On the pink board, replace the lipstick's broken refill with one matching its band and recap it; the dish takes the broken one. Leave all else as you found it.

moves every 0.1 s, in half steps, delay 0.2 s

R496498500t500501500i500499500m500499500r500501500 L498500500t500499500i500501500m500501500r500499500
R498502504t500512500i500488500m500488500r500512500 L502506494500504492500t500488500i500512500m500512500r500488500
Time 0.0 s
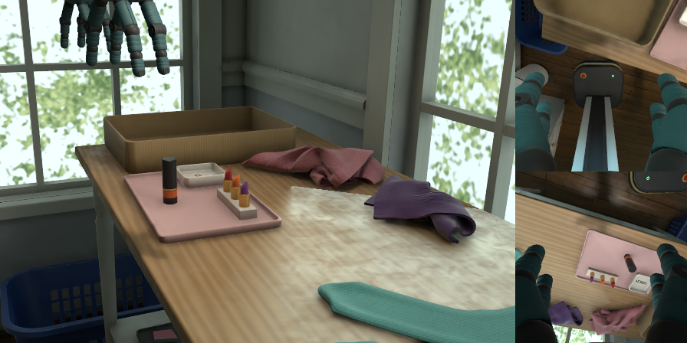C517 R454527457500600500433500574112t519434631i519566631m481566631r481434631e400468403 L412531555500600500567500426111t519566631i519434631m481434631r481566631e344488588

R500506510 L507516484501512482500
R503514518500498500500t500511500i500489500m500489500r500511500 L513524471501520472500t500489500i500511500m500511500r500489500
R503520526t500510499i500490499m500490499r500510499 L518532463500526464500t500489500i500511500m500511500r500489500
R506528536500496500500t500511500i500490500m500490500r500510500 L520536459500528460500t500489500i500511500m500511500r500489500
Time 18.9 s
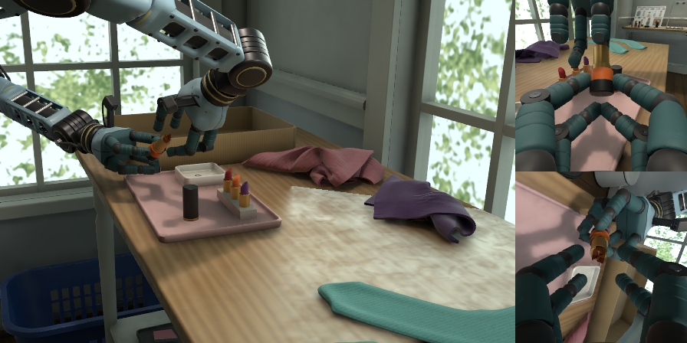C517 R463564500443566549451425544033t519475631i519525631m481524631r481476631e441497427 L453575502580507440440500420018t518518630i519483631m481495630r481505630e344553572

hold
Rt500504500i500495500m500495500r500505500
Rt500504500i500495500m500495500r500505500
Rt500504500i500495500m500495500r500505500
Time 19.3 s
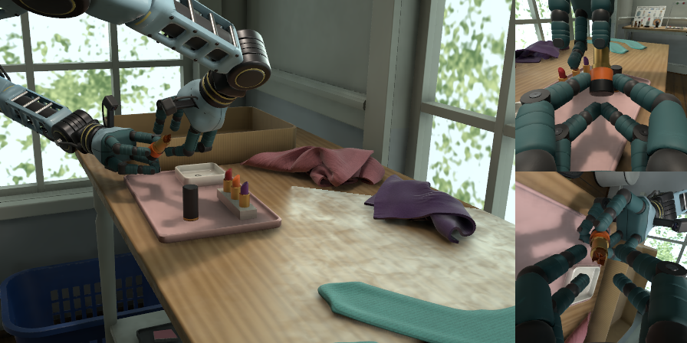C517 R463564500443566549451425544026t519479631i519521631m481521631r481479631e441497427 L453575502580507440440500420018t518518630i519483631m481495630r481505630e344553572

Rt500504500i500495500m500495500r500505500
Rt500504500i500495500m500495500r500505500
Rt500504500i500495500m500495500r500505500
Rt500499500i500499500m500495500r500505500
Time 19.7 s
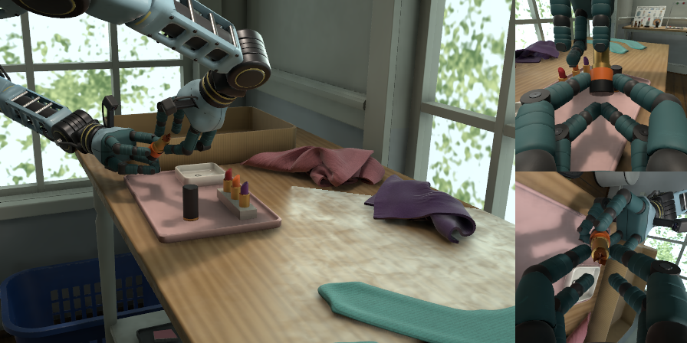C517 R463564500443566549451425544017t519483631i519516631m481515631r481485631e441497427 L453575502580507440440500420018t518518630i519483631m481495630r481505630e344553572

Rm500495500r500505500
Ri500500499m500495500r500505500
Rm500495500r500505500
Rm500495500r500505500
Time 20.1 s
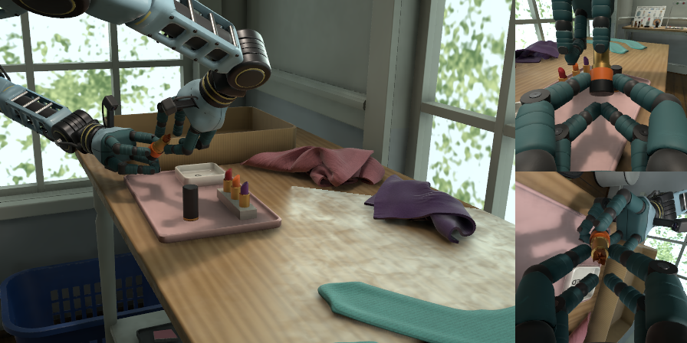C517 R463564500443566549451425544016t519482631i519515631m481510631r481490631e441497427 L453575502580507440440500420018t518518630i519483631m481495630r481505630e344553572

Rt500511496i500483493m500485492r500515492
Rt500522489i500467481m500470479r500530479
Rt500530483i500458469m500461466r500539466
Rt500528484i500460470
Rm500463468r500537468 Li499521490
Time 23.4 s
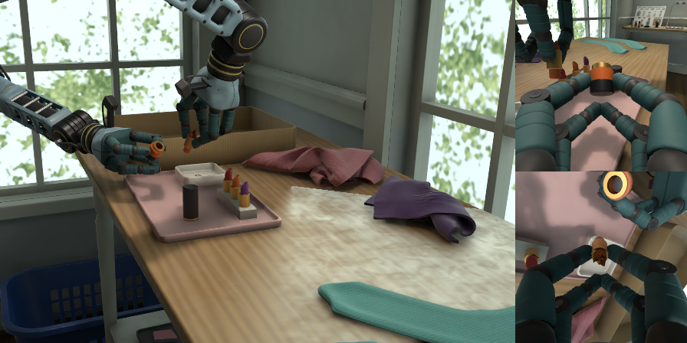C517 R473566512469590530431457558010t519486629i519512630m481505630r481495630e442488441 L453575502580507440440500420018t519518630i519484631m481495630r481505630e344553572

R487524569474500459500t500526486i500460469e488476587
R485526565474500461500e494496578
R486532553479502469500e503516560
R490534537487502479500e508526540
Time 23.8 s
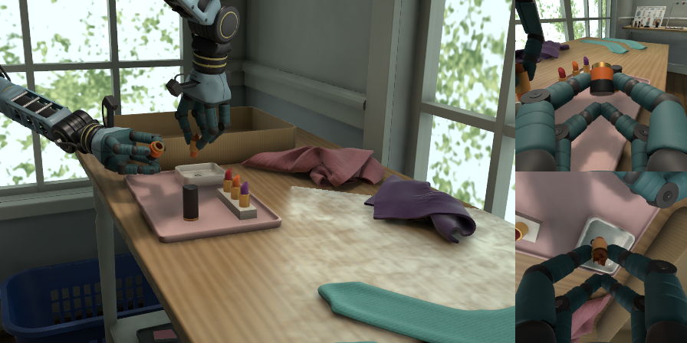C517 R473570522491598515424483562010t519486629i519512630m481505630r481495630e441481455 L453575502580507440440500420018t519518630i519484631m481495630r481505630e344553572

R495526520e509526520
R496514508498500494500
hold
hold
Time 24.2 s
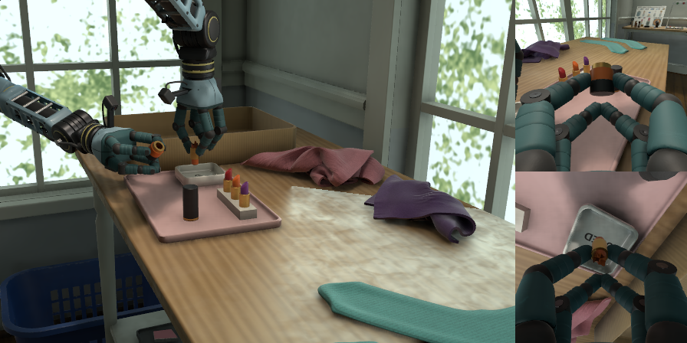C517 R472575528502600508423497564010t519486629i519512630m481505630r481495630e441484463 L453575502580507440440500420018t519518630i519484631m481495630r481505630e344553572

hold
R494516496
R492532494498500500500
R492540494e508524508
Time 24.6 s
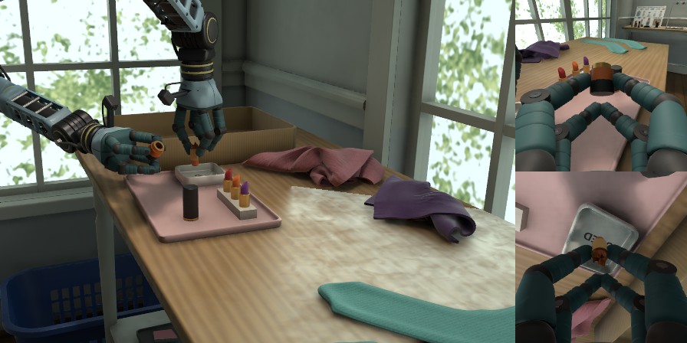C517 R472576528503600507423498564010t519486629i519512630m481505630r481495630e441484463 L453575502580507440440500420018t519518630i519484631m481495630r481505630e344553572

R494538496t500520490i500467479m500470478r500530478e508524508
R496524498t500507497i500488494m500489494r500511494e508522504
Rt500499500i500501500m500501500r500499500e504512504
Rt500497500i500503500m500503500r500497500
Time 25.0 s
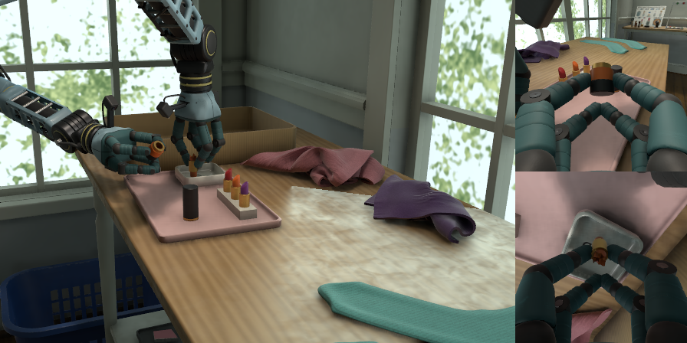C517 R471582527503600506423498564011t519485629i519512630m481505630r481495630e442487464 L453575502580507440440500420018t519518630i519484631m481495630r481505630e344553572

Rt500495500i500505500m500505500r500495500
Rt500491501i500508500m500514500r500486500
Rt500492501
Rt500498501m500511500r500489500
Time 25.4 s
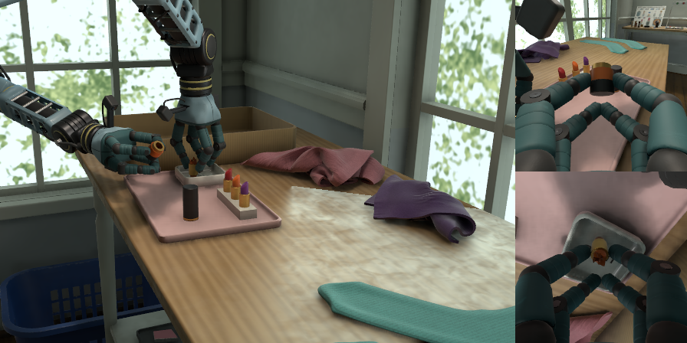C517 R471583527503600506423498564019t519481630i519516630m481509630r481491630e443488464 L453575502580507440440500420018t519518630i519484631m481495630r481505630e344553572

Rt500502500
Rt500503500m500503500r500497500
hold
hold
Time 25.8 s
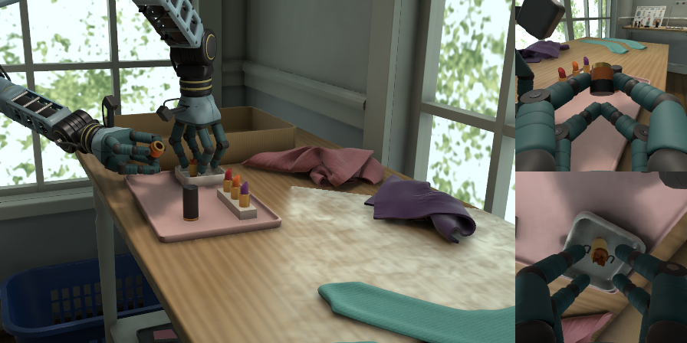C517 R471583527503600506423498564029t519477631i519522631m481521631r481479631e443488464 L453575502580507440440500420018t519518630i519484631m481495630r481505630e344553572

R498480500e502502492
R500462498e503500480
R509444482e502494466
R524440461498500502500e502492458
R543450434496500502500e501496446
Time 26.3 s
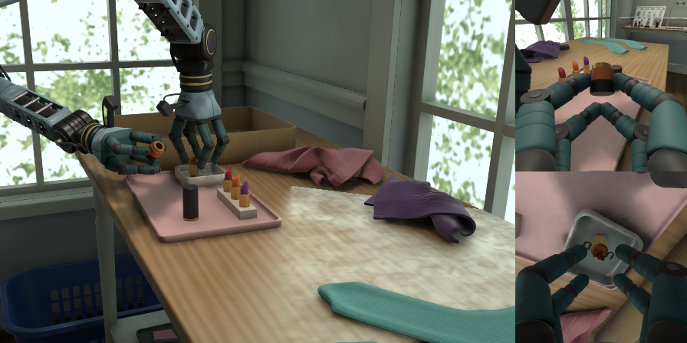C517 R471580527503600506423498564028t519478631i519522631m481522631r481478631e443488463 L453575502580507440440500420018t519518630i519484631m481495630r481505630e344553572

R558466411494500502500e501500444
R569478395494500502500e501504446
R573482388492498502500e500506448
R571484391492498502500 Lt499487496i501521490
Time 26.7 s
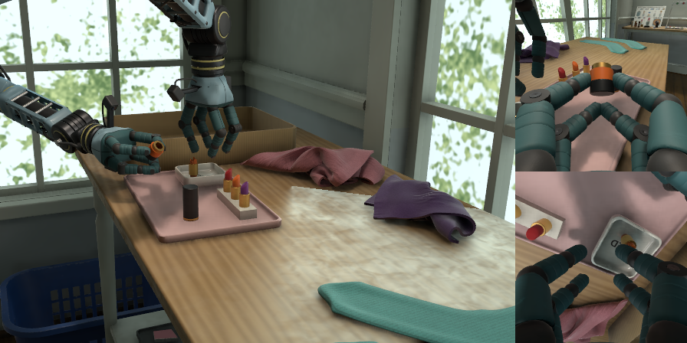C517 R479572517502600505423498564028t519478631i519522631m481522631r481478631e443486454 L453575502580507440440500420018t519518630i519484631m481495630r481505630e344553572

R565488399 Li501521490
R548500424494500500500 Li501521490
R532510450 Li501521490
R515512475 Li501521490
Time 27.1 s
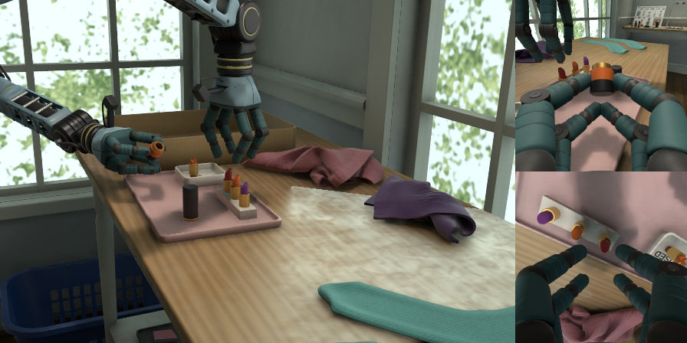C517 R490570500500600502422499563028t519478631i519522631m481522631r481478631e443488445 L453575502580507440440500420018t518518630i519484630m481495630r481505630e344553572

Li501521490
hold
R496498500500500500500
R496498500
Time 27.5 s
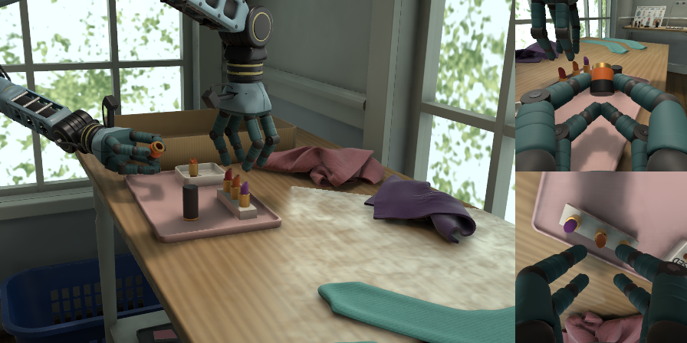C517 R494572495500600500422500563028t519478631i519522631m481522631r481478631e443489444 L453575502580507440440500420018t518518630i519484630m481495630r481505630e344553572

hold
R498506500
R496518500
R496532500
R496546500
R496550500
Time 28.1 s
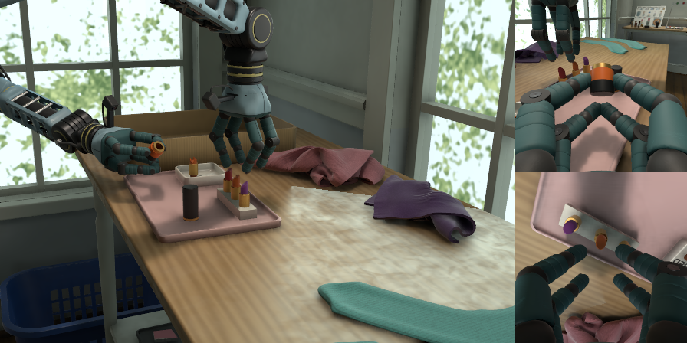C517 R494573495500600500422500563028t519478631i519522631m481522631r481478631e443490444 L453575502580507440440500420018t518518630i519484630m481495630r481505630e344553572

R496546500
R496534498
hold
hold
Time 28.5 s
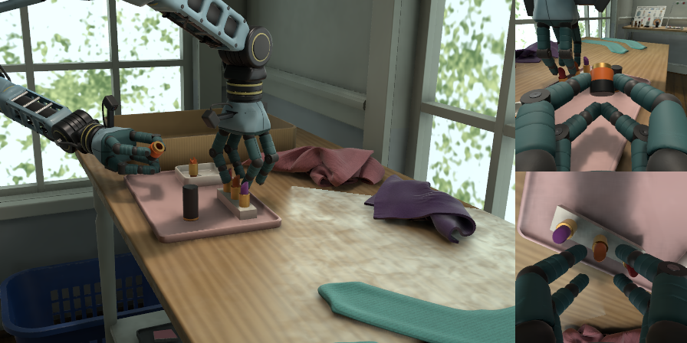C517 R493581495500600500422500563028t519478631i519522631m481522631r481478631e445492446 L453575502580507440440500420018t518518630i519484630m481495630r481505630e344553572

hold
Rt500504500i500496500m500496500r500504500
hold
R498498500
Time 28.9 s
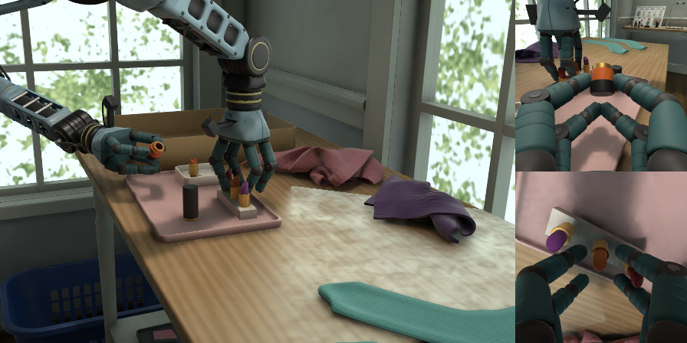C517 R493583495500600500422500563028t519478631i519522631m481522631r481478631e445493446 L453575502580507440440500420018t518518630i519484630m481495630r481505630e344553572

Rt500504500i500496500m500496500r500504500
Ri500496501m500496501
Ri500495499m500495499r500505499
Rt500511496i500482493m500482493r500518493
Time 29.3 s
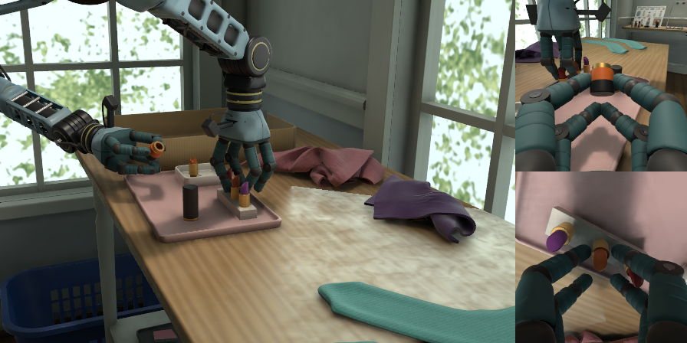C517 R493583495500600500422500563018t519483631i519518631m481517631r481483631e445493446 L453575502580507440440500420018t518518630i519484630m481495630r481505630e344553572

Rt500516493i500476488m500477488r500524489
Rt500514494i500481491m500483491r500518492
Rt500512496i500483493m500491496r500509496
Rt500509497i500486495m500495498r500505498
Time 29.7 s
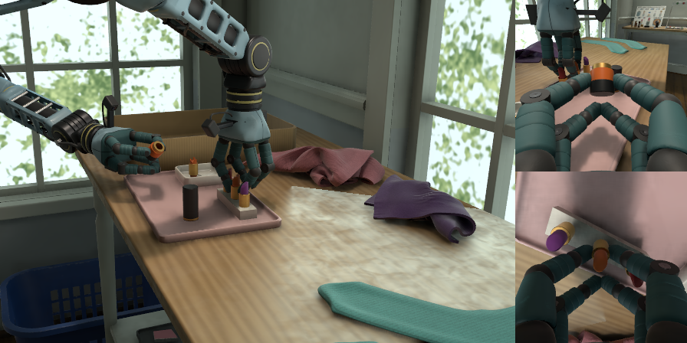C517 R493583495500600500422500563012t519486630i519514630m481506627r481494627e445493446 L453575502580507440440500420018t518518630i519484630m481495630r481505630e344553572

Rt500508498i500488496m500496499r500504499
Rt500506498i500490497m500498500r500502500
Rt500505498i500492497m500500501r500500501
R496496500t500506498i500490496m500498499r500502499
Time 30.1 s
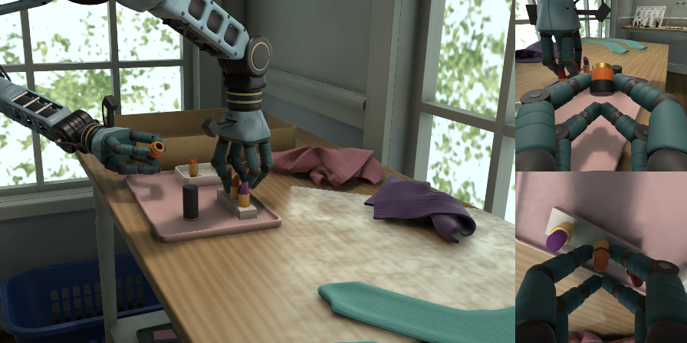C517 R493583495500600500422500563012t519486630i519514631m481506628r481494628e445493446 L453575502580507440440500420018t518518630i519484630m481495630r481505630e344553572

R496480500t500515493i500476488m500485491r500515491
R496462500t500525486i500463476m500472480r500528480
R492440500502500504500t500528483i500460471m500469476r500531476
R486430501506500510500i500460470m500469476e493488476
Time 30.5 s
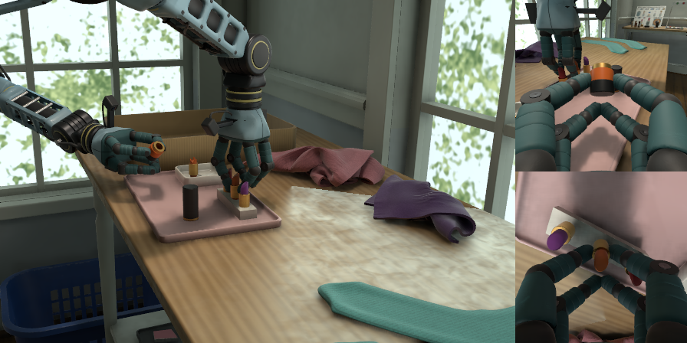C517 R493582495500600500422500563012t519486630i519514630m481506627r481495627e445493446 L453575502580507440440500420018t518518630i519484630m481495630r481505630e344553572

R474438501513500519500
R464452502519500529500i500459470
R456464500524500535500t500527485
R454470500526500537500
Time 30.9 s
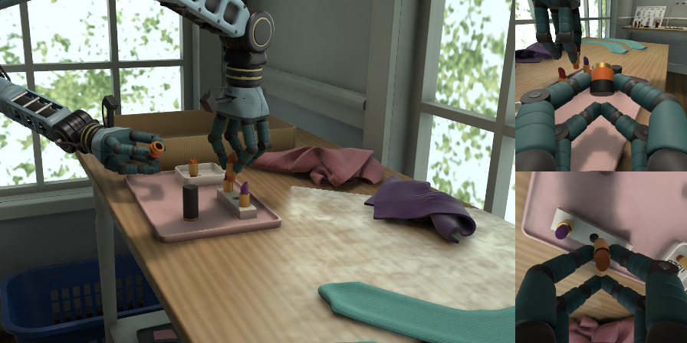C517 R491572495494600504423492563010t519488629i519514630m481505627r481495627e444491443 L453575502580507440440500420018t518518630i519484630m481495630r481505630e344553572

R452472500528500539500
R452472502528500539500e499512482
R450474502528500539500e497506486
R452474502526500539500e498504492
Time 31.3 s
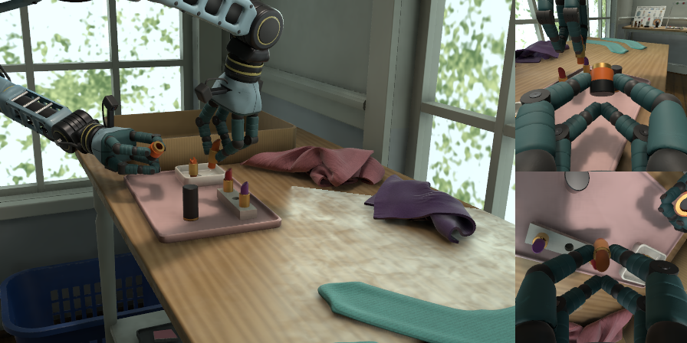C517 R484568496474595518427468560010t519488629i519514630m481505627r481495627e443493437 L453575502580507440440500420018t518518630i519484630m481495630r481505630e344553572

R452474502526500539500e500510492
R452474502526500539500e500512492
R450476502526500537500e500512490
R450480504526500535500e502514492
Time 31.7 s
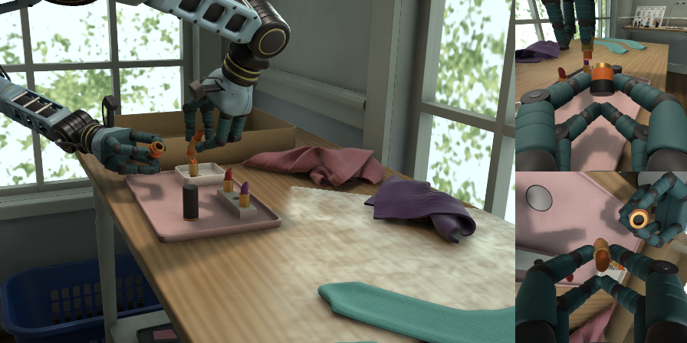C517 R476564496455584531436445554010t519488629i519514630m481505627r481495627e443494434 L453575502580507440440500420018t518518630i519484630m481495630r481505630e344553572

R454490508521500527500e500508494 Li499520491
R460502510515500519500e502502504
R472506509
hold
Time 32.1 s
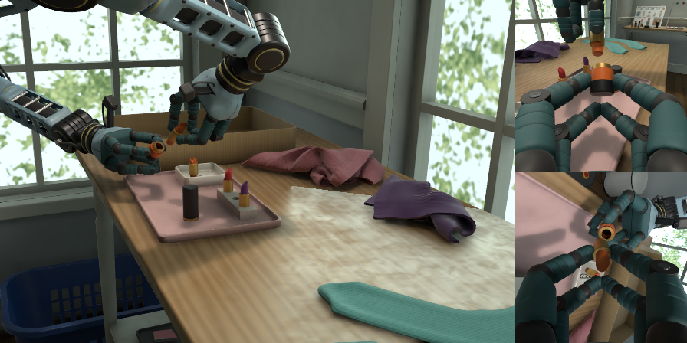C517 R468561497441569541448428546010t519488629i519514630m481505627r481495627e443496432 L453575502580507440440500420018t518518630i519484630m481495630r481505630e344553572

hold
hold
hold
R496502498504500504500
R496504496508502508500
